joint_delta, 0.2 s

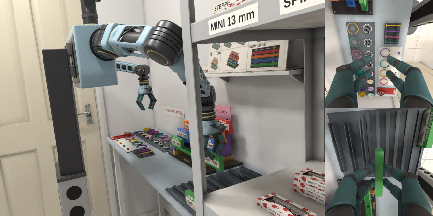R joints 64 77 -102 112 -116 55 44, 373 -349 131, 7 0 -100, -100 1 -7, 11, tips 19 -13 130, 19 14 130, -19 14 131, -19 -13 131. L joints 75 78 -94 126 -104 77 -130, 369 293 244, 1 0 -100, -100 -1 -1, 32, tips 19 24 131, 19 -24 132, -19 -25 132, -19 24 131. Torso joints 901. Base. Camera -145 -1118 451, 39 91 -14, 91 -41 -9

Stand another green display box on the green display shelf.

R515427471554412522649489t500508496i500485494m500485493r500515494 L500500500500500499500499t500500500i500500500m500500500r500500500 B500500500
